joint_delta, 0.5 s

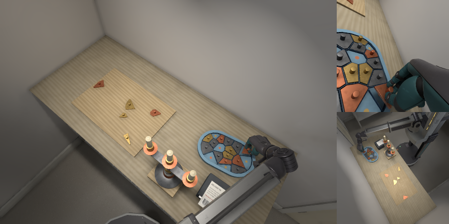R joints 9 85 280 36 -73 -76, 841 -9 63, 1 0 -100, 50 87 0, 5, tips 16 38 122, 23 61 123, 6 56 123, -8 30 72, -17 31 65. Torso joints 695. Base. Camera 345 22 971, 33 36 -87, 75 -66 1

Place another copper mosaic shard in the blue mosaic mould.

R497493497499512505495t500504499i500499500m500498499r500500499l500500501 B500500500
